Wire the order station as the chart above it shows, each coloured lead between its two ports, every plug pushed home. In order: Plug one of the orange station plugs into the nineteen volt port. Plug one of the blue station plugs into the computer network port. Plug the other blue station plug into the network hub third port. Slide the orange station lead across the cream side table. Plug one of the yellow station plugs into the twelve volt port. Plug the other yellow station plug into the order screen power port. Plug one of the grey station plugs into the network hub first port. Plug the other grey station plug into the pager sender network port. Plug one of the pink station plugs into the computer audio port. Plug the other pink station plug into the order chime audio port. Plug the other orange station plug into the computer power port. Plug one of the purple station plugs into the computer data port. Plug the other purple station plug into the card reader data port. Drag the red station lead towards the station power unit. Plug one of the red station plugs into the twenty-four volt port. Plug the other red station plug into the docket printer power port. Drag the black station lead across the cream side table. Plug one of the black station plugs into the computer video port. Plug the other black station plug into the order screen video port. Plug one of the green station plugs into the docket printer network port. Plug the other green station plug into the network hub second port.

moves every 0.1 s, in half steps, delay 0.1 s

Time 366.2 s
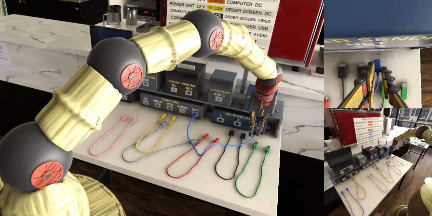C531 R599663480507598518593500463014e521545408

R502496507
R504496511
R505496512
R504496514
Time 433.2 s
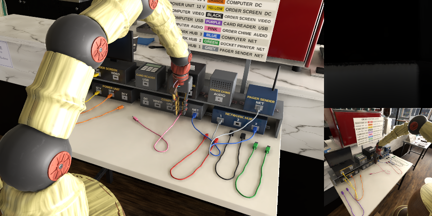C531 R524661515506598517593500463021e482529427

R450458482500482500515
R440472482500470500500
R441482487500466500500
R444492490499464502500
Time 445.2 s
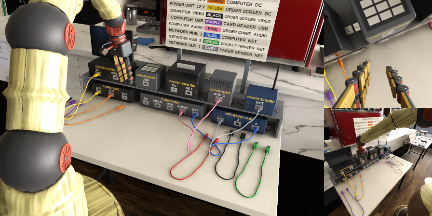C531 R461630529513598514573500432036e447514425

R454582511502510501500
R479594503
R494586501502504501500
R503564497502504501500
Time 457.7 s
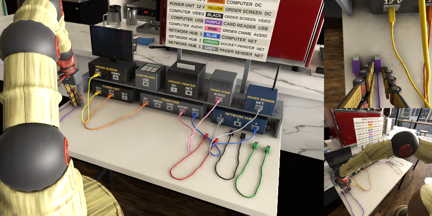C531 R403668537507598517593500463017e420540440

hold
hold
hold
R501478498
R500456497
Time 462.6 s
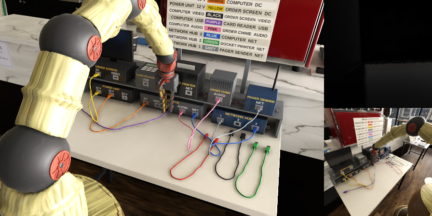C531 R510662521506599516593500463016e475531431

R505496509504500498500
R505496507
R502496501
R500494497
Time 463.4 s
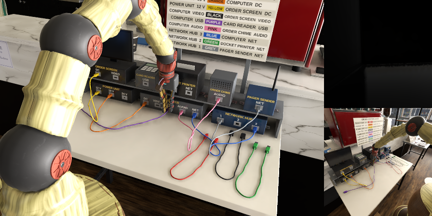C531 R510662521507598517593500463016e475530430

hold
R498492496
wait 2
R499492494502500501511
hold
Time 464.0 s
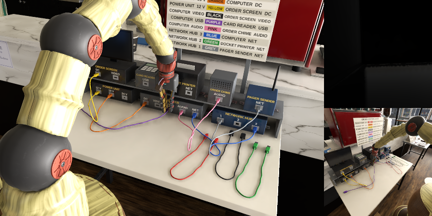C531 R510662521507598517593500463016e475530430

hold
hold
hold
hold
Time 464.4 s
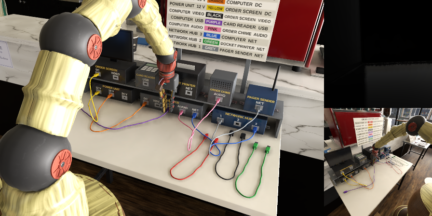C531 R510661521506598518593501463023e475529429

R500488497
R500470497
R497440495500498500500
R498416490500492500500
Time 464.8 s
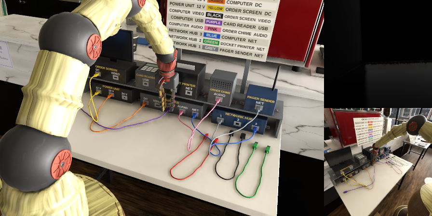C531 R510659521506598518593501463027e475528429

R492398491500488500509
R482392490500484500500
R459406497498480499500
R432426504498478499500
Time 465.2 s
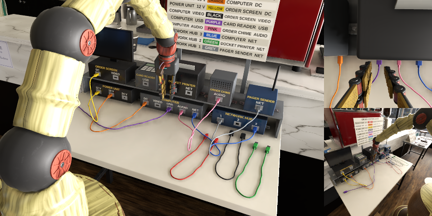C531 R508641520505598519595501470027e472518422

R406454510499476502500
R393478513499474502500
R389492515499472502500
R389496515500470500500
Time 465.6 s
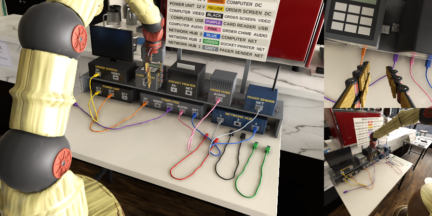C531 R491631522502598519599500486036e464512419

R388494516502470501500
R388496514502470501500
R389496515499468502500
R389496515499468502500
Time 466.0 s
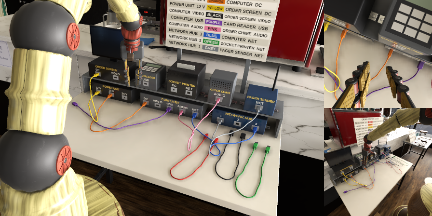C531 R468631526499598519600500507036e455511421

R388496516500468503500
R388496516502468501500
R389496515502468501500
R389496515502468501500
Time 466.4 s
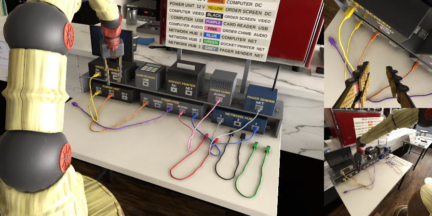C531 R446631529494598518596500529036e446513423

R389496515500470503500
R389496515500470503500
R391502516502472501500
R392512515502474501500
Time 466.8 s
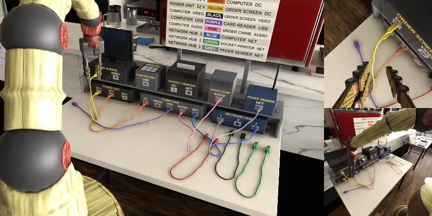C531 R426631533491598516588501547036e437516427

R406534510500476500500
R431562508502478501500
R458584504502480501500
R483590499500482503500
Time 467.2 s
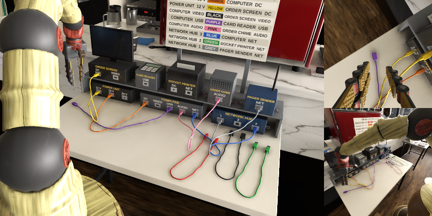C531 R404638536488598514577500564036e428523432

R497576497502488501500
R503554497502492501500
R501528496
R503508497
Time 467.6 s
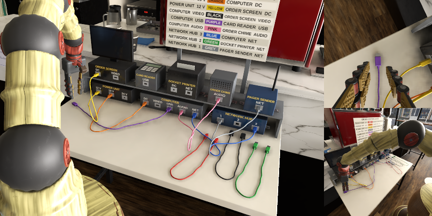C531 R401655537486598512570501571036e427532437

hold
hold
R500496497
hold
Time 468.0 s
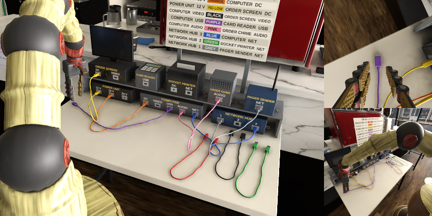C531 R401656537486598513570501571036e427533438

hold
R501498498
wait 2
R500496497
hold
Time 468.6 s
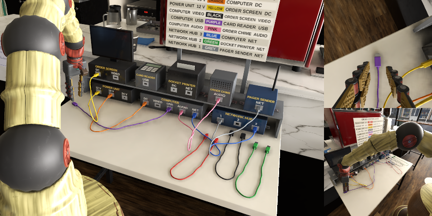C531 R402656537486598513570501571036e427533438

R500498497500500500487
R498510499
R494526501
R494540501
R496544502
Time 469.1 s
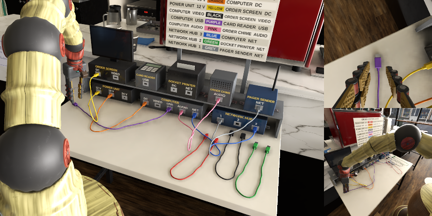C531 R401659537486598512570501571035e426536439

R498534499
R500522497
R500506497
hold
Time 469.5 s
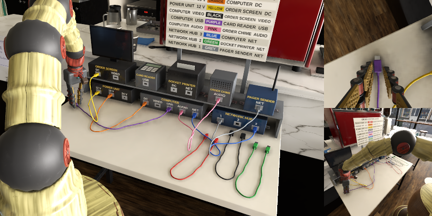C531 R401667538486598513570501571023e426540441

Re497504510
R500496497500498500477
hold
hold
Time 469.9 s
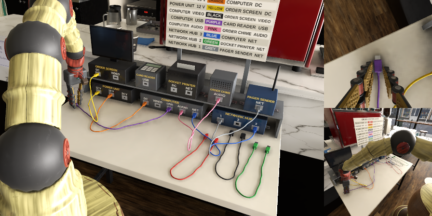C531 R400668537486598512570501572023e426540442

hold
hold
hold
hold
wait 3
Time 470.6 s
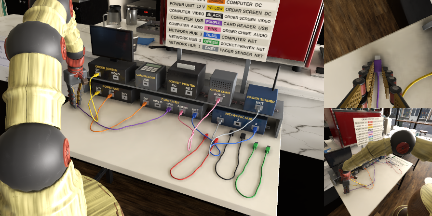C531 R400668537486598512570501572016e426540442

hold
hold
hold
hold
R499494479
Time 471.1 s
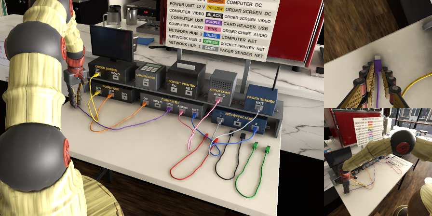C531 R400668537486598512570501572016e426540442

R499492457502502501500
R496488427503506500500
R494484407500512500500
R494482394498516499500
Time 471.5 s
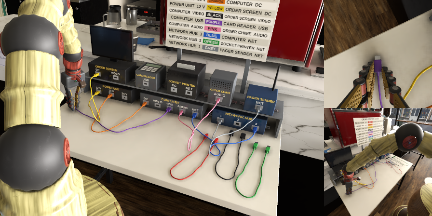C531 R400667528486598514572500570016e426534437

R500482391497520500500
R511478390497524500500
R525470394497526500500
R546462406498528499500
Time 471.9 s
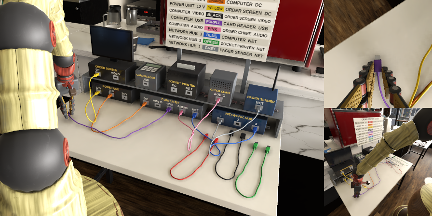C531 R401663506488598516581500558016e425520425

R563456417498530499500
R576454427497532500500
R582450435497532500500
R587450442497534500500
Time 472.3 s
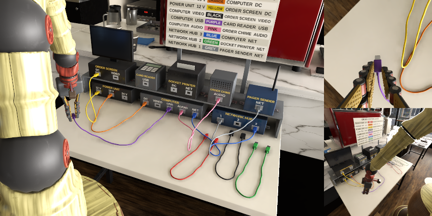C531 R414655490491598518592501540016e430507412

R591450453498534499500
R596450475497534497500
R598452503497534497500
R596460535498536499500
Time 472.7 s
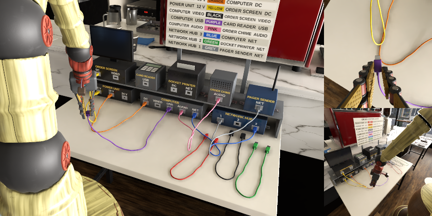C531 R432645482495598519598501517016e438498400

R591466560500534497500
R585470573500534497500
R581470578500532497500
R581470578501530498500
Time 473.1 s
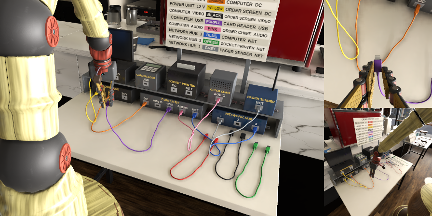C531 R450639494500598518600501494016e445499403

R583470576501528498500
R583472576501528498500
R580474576501526498500
R572486573501520498500
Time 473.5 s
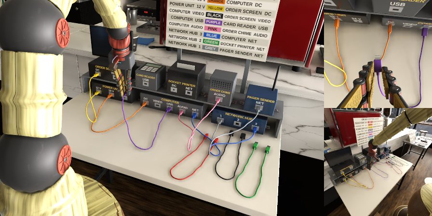C531 R466634510504598517597501474016e451503411

R560498568501516498500
R543514561501512498500
R529520555504508498500
R519516539
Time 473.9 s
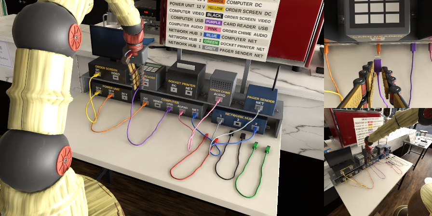C531 R477636524506599516593501464016e457512421

R512502526
R505494512
hold
hold
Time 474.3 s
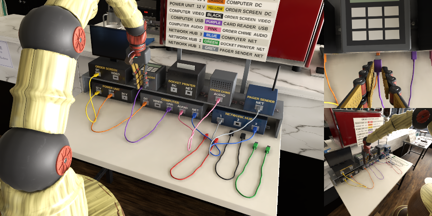C531 R480637529506598518593501463016e458516426

hold
R502498501
R503498505
R505496509
R504496511
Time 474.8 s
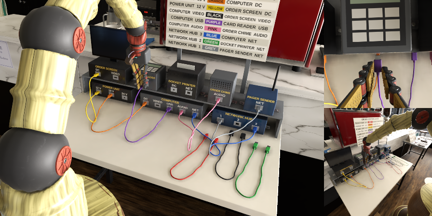C531 R480637530506598518593501463016e458517427

R504494508
R504494508
R505494512
R507494516
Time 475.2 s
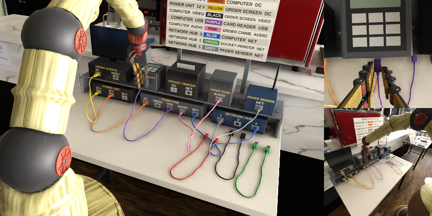C531 R481638532506598517593501463016e459519428

R507494516
hold
R504494508
hold
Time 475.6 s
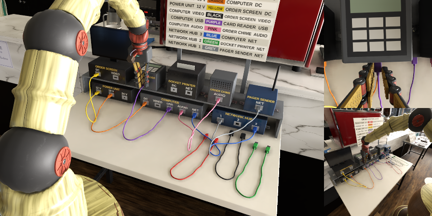C531 R481637533506599516593501463016e459521430

R502494501
R500494497
R499494494
hold
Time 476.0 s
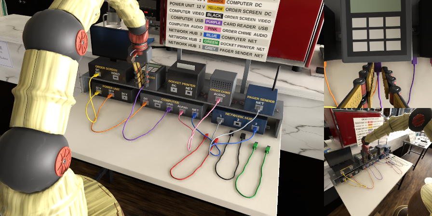C531 R481637533506598517593501463016e459520429

hold
hold
hold
R500494497
R501496498
